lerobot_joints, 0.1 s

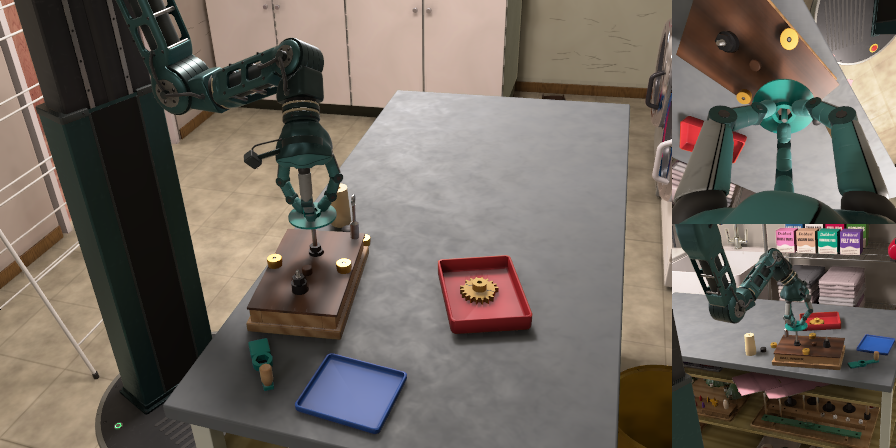R joints -15 10 103 -34 -91 -125, 466 37 142, 1 1 -100, -68 74 0, 24, tips 0 -20 151, 17 10 151, -18 10 151. Torso joints 821. Base. Camera 1246 -664 747, -61 59 -52, 73 68 -7
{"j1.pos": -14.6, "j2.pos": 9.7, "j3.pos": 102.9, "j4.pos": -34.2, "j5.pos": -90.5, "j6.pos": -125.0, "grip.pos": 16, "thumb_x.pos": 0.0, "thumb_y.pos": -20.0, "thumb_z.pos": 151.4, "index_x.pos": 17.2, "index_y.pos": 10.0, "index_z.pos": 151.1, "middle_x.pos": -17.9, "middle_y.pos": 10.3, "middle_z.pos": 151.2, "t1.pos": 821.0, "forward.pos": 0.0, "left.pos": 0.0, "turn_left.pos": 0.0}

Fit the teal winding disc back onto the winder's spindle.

{"j1.pos": -14.6, "j2.pos": 8.5, "j3.pos": 97.4, "j4.pos": -34.3, "j5.pos": -84.9, "j6.pos": -121.1, "grip.pos": 6, "thumb_x.pos": 0.0, "thumb_y.pos": -12.8, "thumb_z.pos": 148.5, "index_x.pos": 8.3, "index_y.pos": 5.0, "index_z.pos": 147.0, "middle_x.pos": -8.6, "middle_y.pos": 4.7, "middle_z.pos": 147.1, "t1.pos": 821.1, "forward.pos": 0.1, "left.pos": 0.0, "turn_left.pos": 0.0}
